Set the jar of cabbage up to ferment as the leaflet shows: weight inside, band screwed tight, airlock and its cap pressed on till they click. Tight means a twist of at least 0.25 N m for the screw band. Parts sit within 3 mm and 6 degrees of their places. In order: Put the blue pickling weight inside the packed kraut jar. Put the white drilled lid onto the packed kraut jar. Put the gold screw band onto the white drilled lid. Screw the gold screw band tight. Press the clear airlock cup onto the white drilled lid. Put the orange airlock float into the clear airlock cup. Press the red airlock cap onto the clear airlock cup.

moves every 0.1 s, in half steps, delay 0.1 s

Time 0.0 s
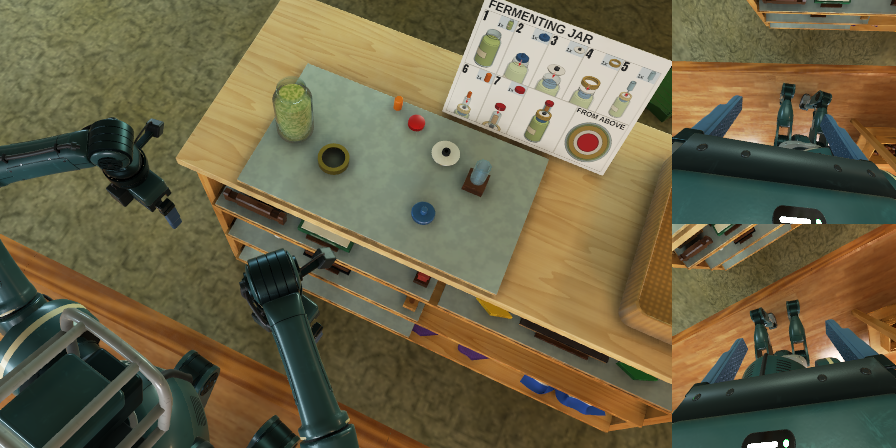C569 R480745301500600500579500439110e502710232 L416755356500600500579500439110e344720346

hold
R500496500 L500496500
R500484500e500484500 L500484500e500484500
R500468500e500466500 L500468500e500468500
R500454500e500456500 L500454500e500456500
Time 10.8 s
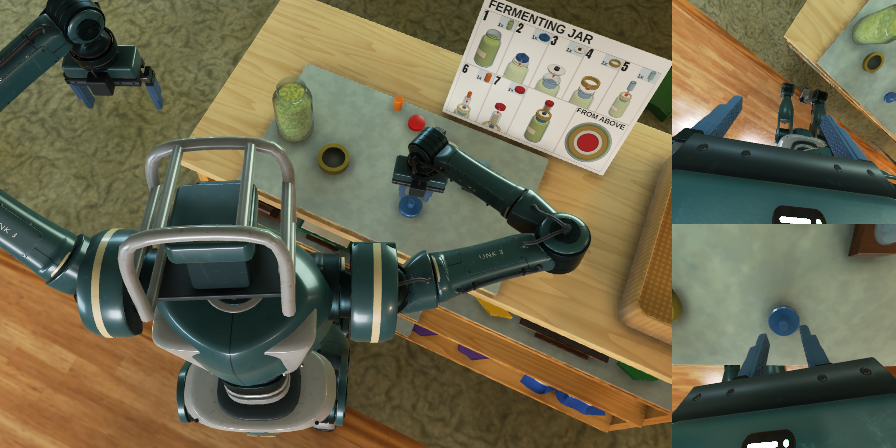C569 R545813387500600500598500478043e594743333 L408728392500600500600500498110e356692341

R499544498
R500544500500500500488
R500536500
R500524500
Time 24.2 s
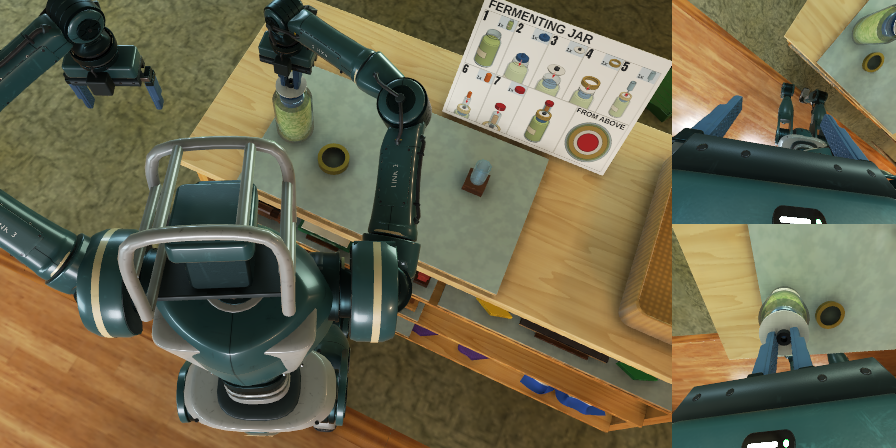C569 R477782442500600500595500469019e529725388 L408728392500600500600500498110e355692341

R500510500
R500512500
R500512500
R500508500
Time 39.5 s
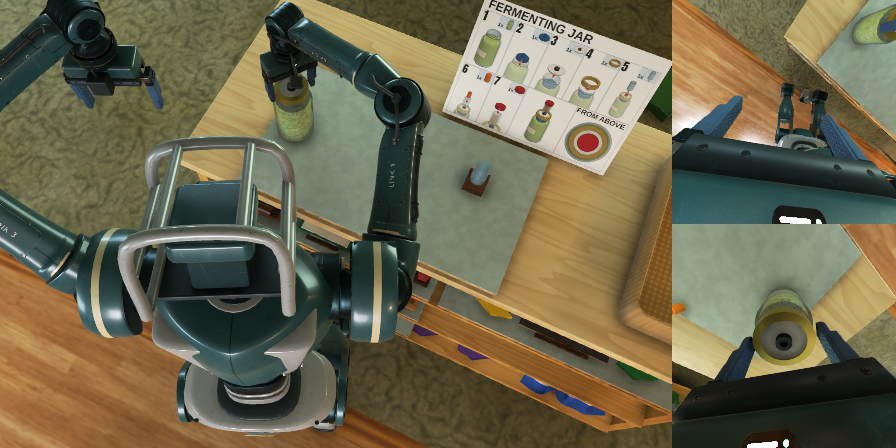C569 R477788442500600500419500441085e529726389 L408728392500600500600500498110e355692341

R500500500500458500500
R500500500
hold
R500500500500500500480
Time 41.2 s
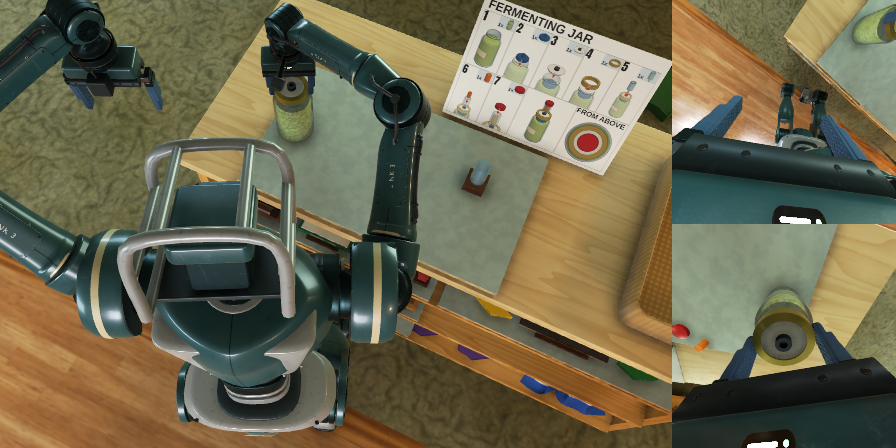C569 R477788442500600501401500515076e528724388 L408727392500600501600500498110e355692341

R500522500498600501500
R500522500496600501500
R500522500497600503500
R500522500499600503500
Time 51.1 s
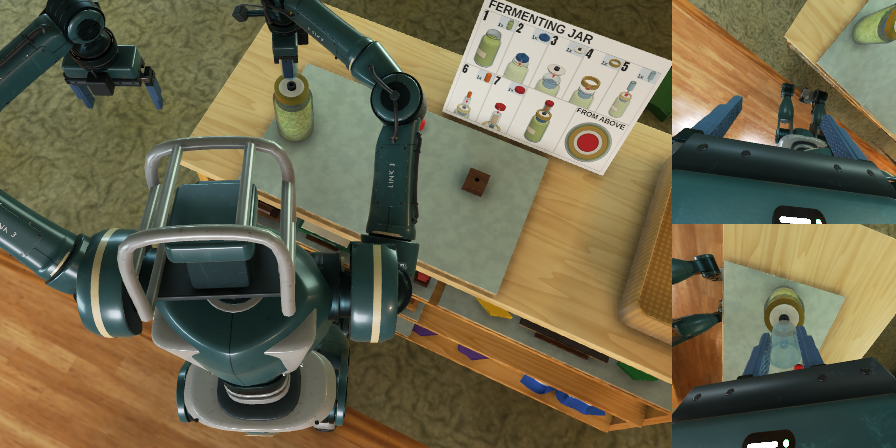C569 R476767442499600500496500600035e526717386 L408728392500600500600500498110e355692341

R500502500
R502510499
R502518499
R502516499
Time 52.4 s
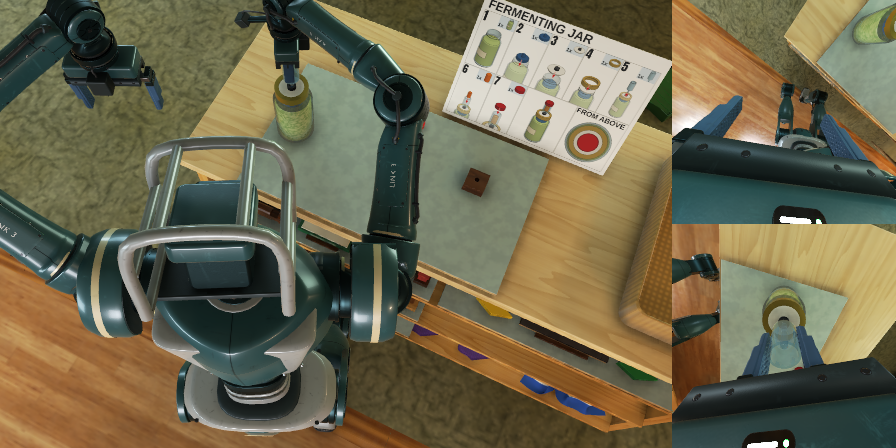C569 R476771442499600500496500600035e528719387 L408728392500600500600500498110e355692341

R500514500
R501512502
R501512502
R502512499
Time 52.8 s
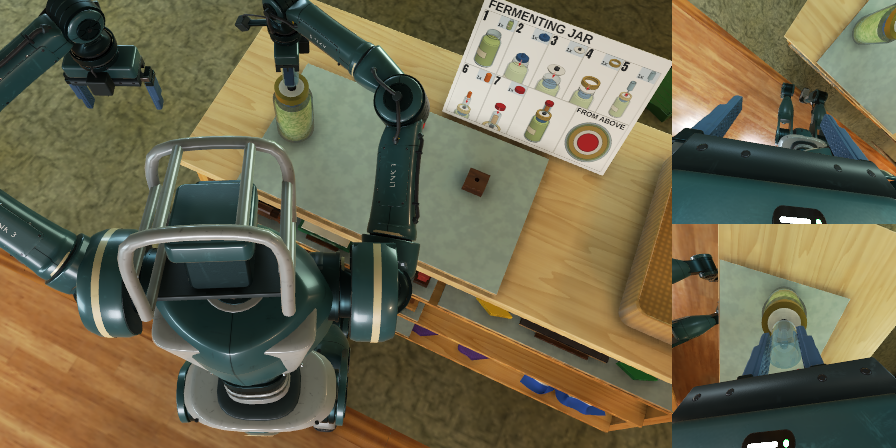C569 R476774442499600500496500600035e528721387 L408728392500600500600500498110e355692341

R502510499
R501508502
R501508502
R501508502
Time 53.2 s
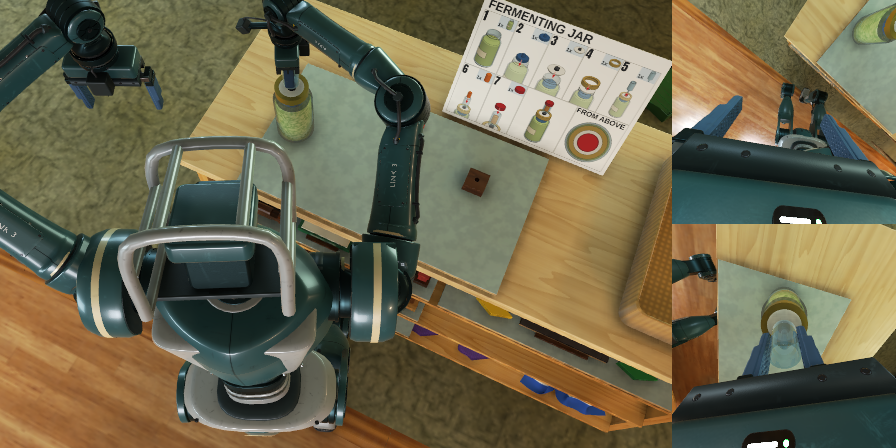C569 R476775442499600500496500600035e528721388 L408727392500600501600500498110e355692341

R502510499
R501500502
hold
hold
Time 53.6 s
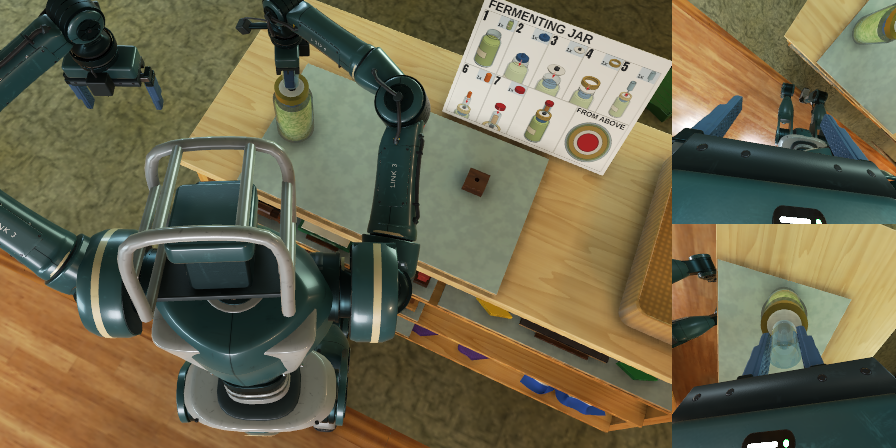C569 R476775442499600500496500600035e528721388 L408728392500600500600500498110e355692341

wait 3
R500502500
R502506499
R500510500
R501516502
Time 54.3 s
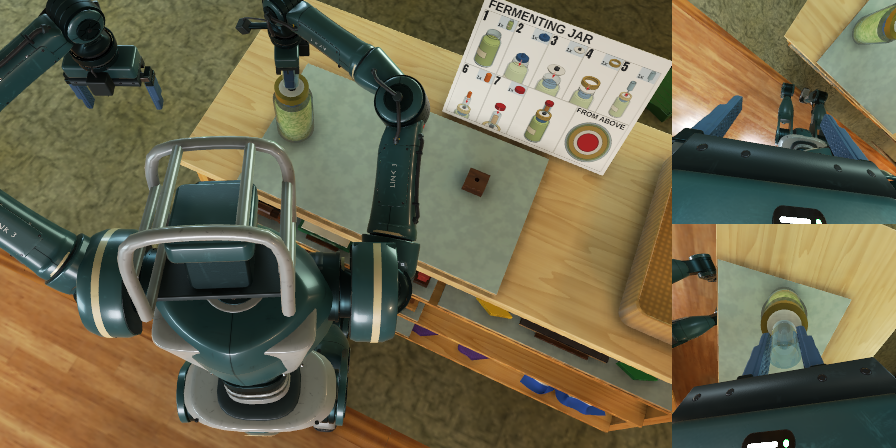C569 R476775442499600500496499600035e528721387 L408727392500600501600500498110e355692341

R501520502
R501526502
R501530502
R501534502
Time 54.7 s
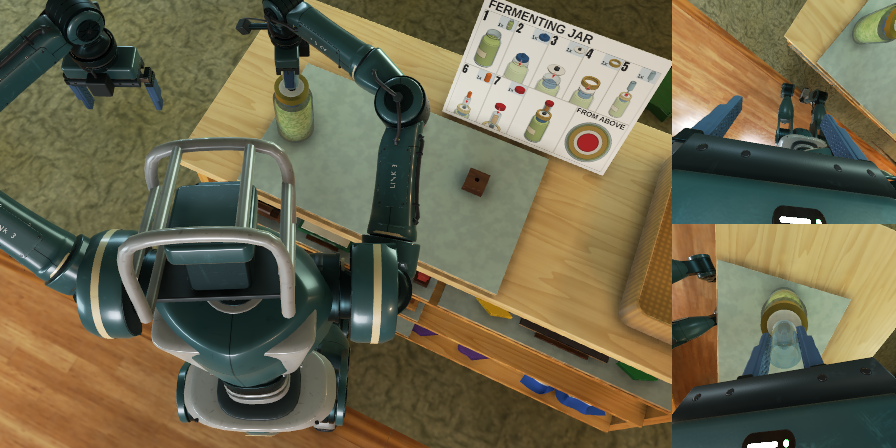C569 R476776442499600501496499600035e528722388 L408727392500600501600500498110e355692341

R501502504500500500500
R501502502
hold
hold
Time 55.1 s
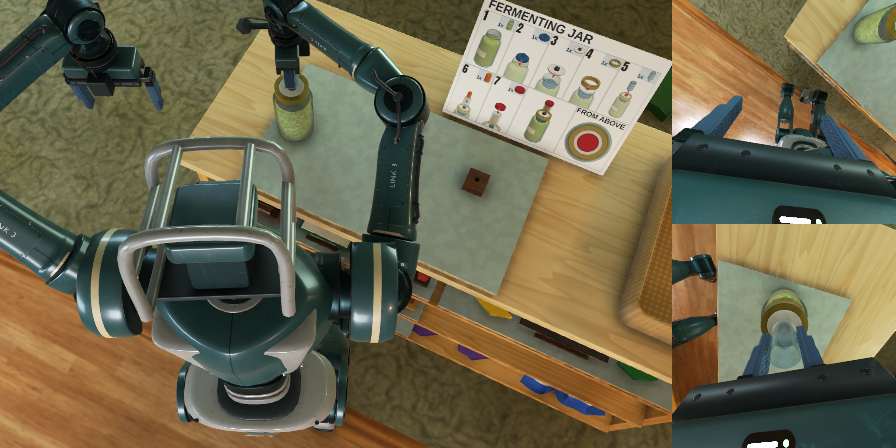C569 R476776442499600500496500600035e528721388 L408728393500600500600500498110e355692341

hold
hold
R500500500
R500498500
hold
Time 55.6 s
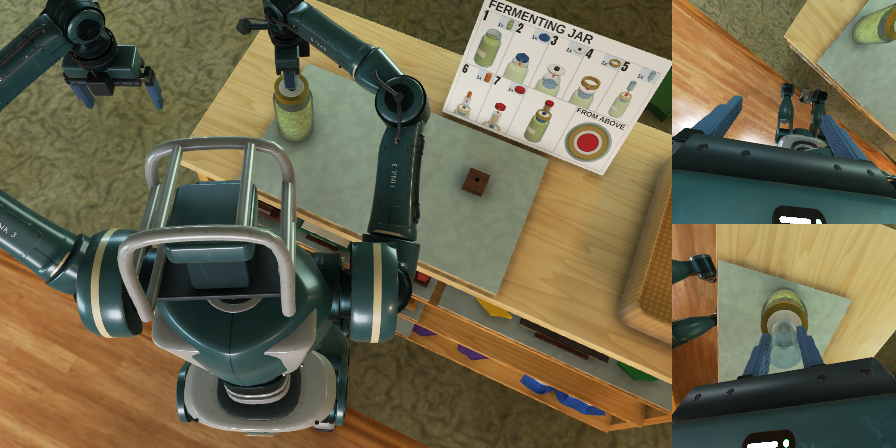C569 R476776442499600500496500600035e528721388 L408728392500600500600500498110e355692341

hold
hold
R501498502499500498513
hold
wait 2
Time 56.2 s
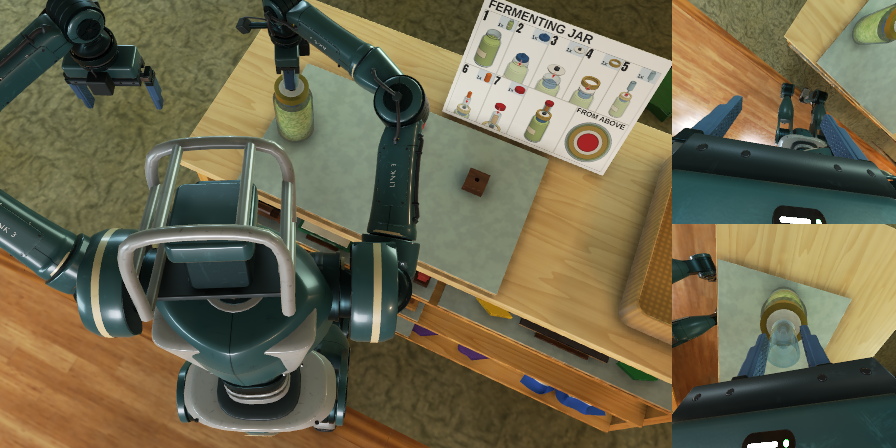C569 R476775442500600500496500600048e528721388 L408727392500600500600500498110e355692341

R499488498
R499464498
R503442501
R507432502
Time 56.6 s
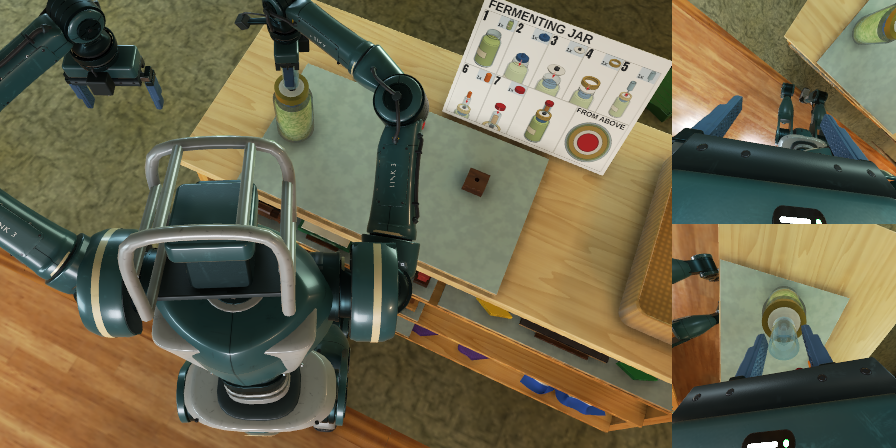C569 R476769442500600500496500600048e527719387 L408728392500600500600500498110e355692341

R532446507
R567476516
R595508523
R600530524500500500500
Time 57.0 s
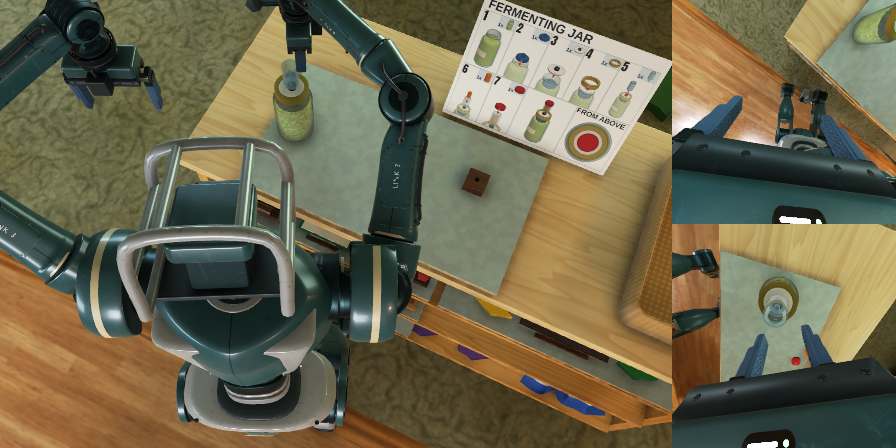C569 R488763445499600500496500600048e533717385 L408728392500600500600500498110e355692341

R595544523
R591554523
R589558523
R588562521
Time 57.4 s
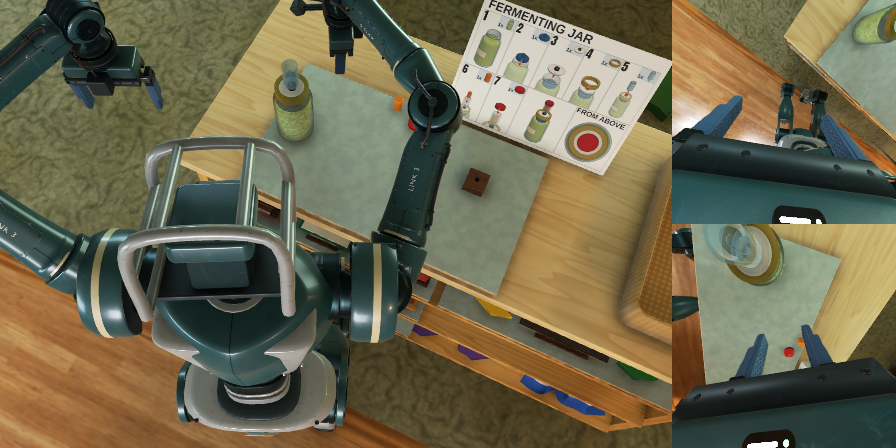C569 R508773449499600500496500600048e544723384 L408728392500600500600500498110e355692341

R584566521502500499503
R580572520
R575576520
R573578519
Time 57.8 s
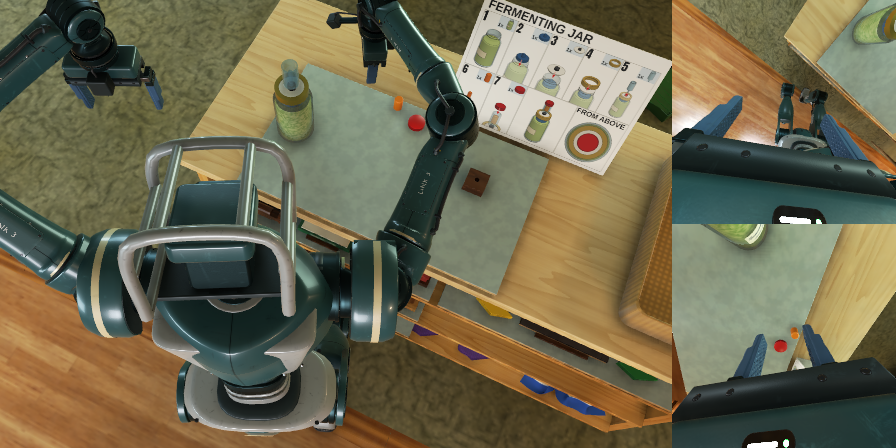C569 R525788453500600500496500600051e552731383 L408728392500600500600500498110e355692341

R567582516
R563586516
R549578512
R535562509
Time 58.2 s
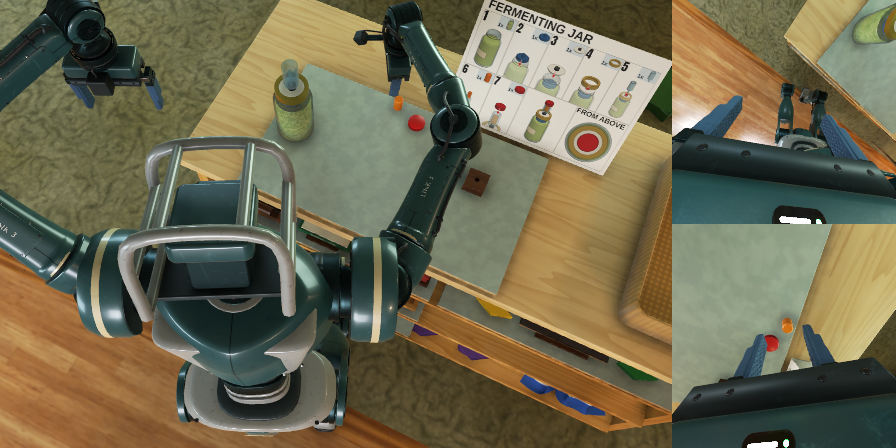C569 R538805456500600500496500600051e554740384 L408728392500600500600500498110e355692341

R521538505
R510516503
R501502502
hold
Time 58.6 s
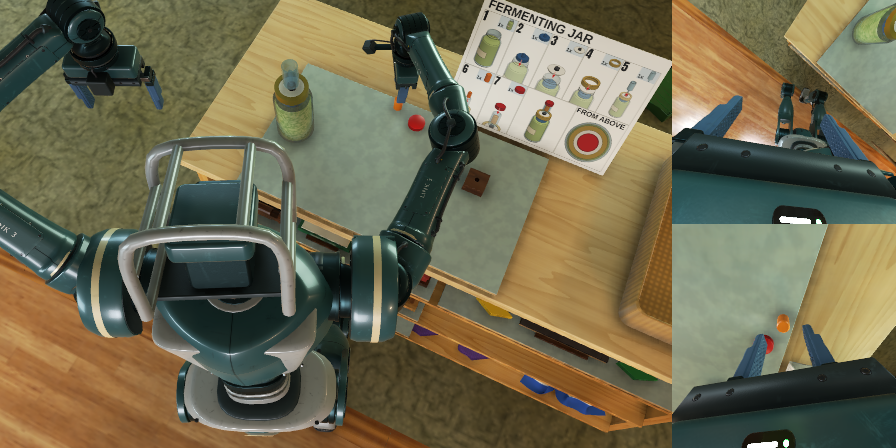C569 R540810457500600500496500600051e554743384 L408728392500600500600500498110e355692341

hold
R500500500
R500504500500500500494
R502526499
R504548499500500500482
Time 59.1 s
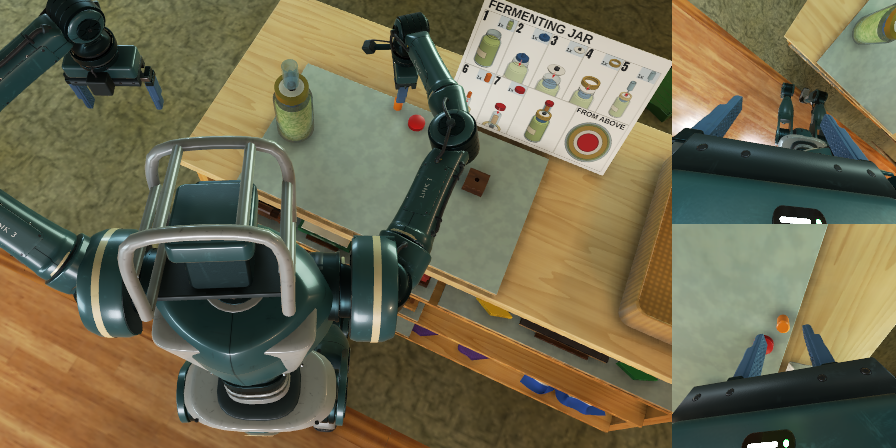C569 R540811457500600501496499600047e554744384 L408728392500600500600500498110e355692341

R502554499
R500540500
R500522500
hold
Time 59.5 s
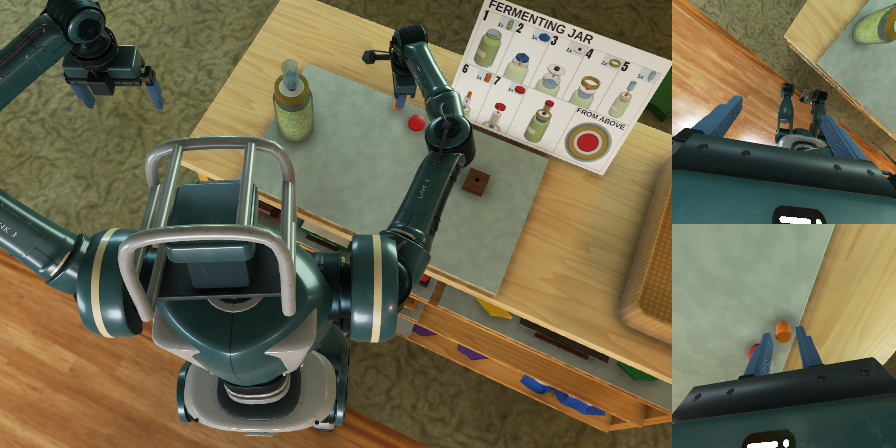C569 R541820457500600500496500600033e553748385 L408728392500600500600500498110e355692341

hold
R499500498500500500478
hold
R500500500
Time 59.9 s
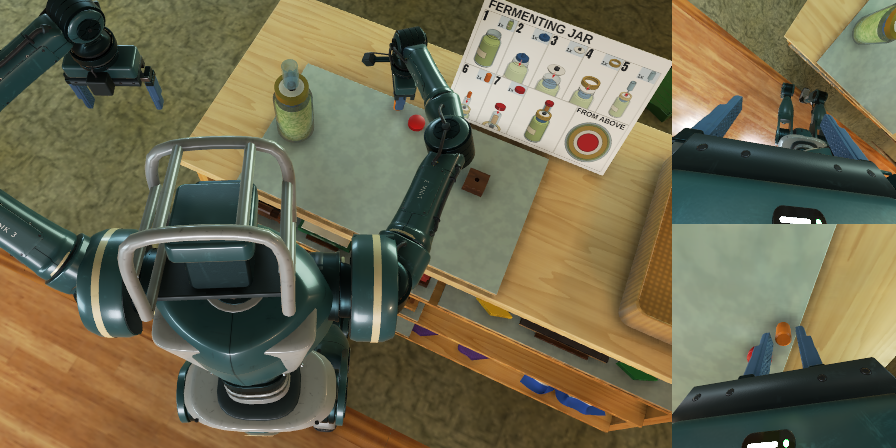C569 R541820457500600500496500600028e553748385 L408728392500600500600500498110e355692341

hold
hold
hold
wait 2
R496472499
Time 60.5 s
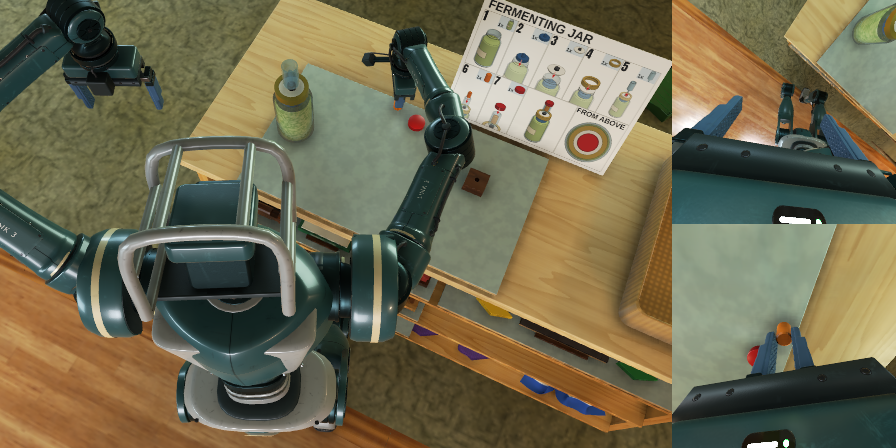C569 R541820457500600500496500600021e553748385 L408728392500600500600500498110e355692341

R491444499
R481418494e506448498
R467408491498500501500
R458402490
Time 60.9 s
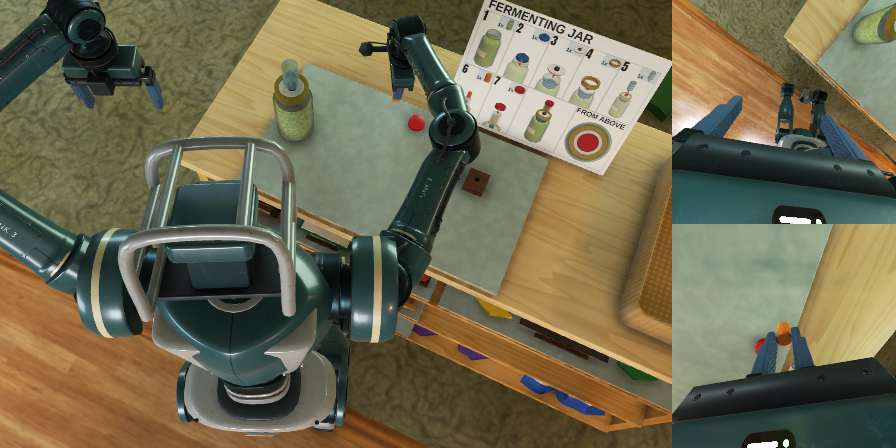C569 R537806456500600501496499600021e554739384 L408728392500600500600500498110e355692341

R448408487
R444412486
R440412486
R437416484
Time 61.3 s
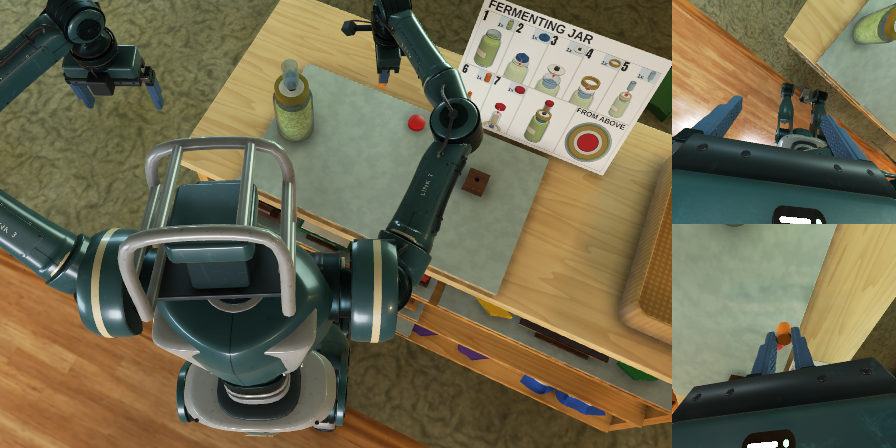C569 R525787453500600500496500600021e552729383 L408728392500600500600500498110e356692341

R433418484
R430422483
R427424481
R425428480
